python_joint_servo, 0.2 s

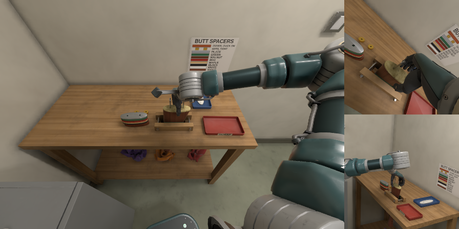R joints 118 55 -125 123 -124 64 -92, 528 -168 942, 2 1 -100, 99 -15 2, 55, tips 15 12 124, 21 82 125, 4 82 126, -13 82 121, -28 84 109. Torso joints 646. Base. Head -18 48. Camera 137 -19 1366, 63 -21 -75, -30 -95 1
arm.servo_j([2.055, 0.956, -2.179, 2.151, -2.156, 1.114, -1.614])
arm.gripper.move(0.055)
arm.move_thumb(0.015, 0.012, 0.124)
arm.move_index(0.021, 0.082, 0.125)
arm.move_middle(0.004, 0.082, 0.126)
arm.move_ring(-0.013, 0.082, 0.121)
arm.move_little(-0.028, 0.084, 0.109)
torso.move(0.646)
base.move(0.000, 0.000, 0.000)
head.move(-0.307, 0.838)

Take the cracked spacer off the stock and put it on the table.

arm.servo_j([2.053, 0.956, -2.179, 2.153, -2.162, 1.114, -1.609])
head.move(-0.306, 0.837)
